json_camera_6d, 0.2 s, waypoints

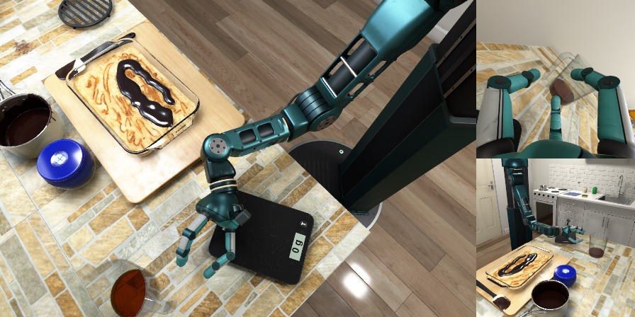R -94 211 622, -46 85 -28, -88 -47 2, 58, tips 0 -38 152, 32 19 152, -32 19 152. Camera 751, -1 -41 -91
{"arm": {"position": [-0.094, 0.211, 0.622], "rotation": [0.113, -0.252, -0.961, -0.882, -0.471, 0.020], "gripper": 0.058, "thumb": [0.000, -0.038, 0.152], "index": [0.032, 0.019, 0.152], "middle": [-0.032, 0.019, 0.152]}}

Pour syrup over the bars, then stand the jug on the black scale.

{"arm": {"position": [-0.110, 0.236, 0.620], "rotation": [0.113, -0.252, -0.961, -0.882, -0.471, 0.020], "gripper": 0.059, "thumb": [0.000, -0.038, 0.152], "index": [0.032, 0.019, 0.152], "middle": [-0.032, 0.019, 0.152]}}
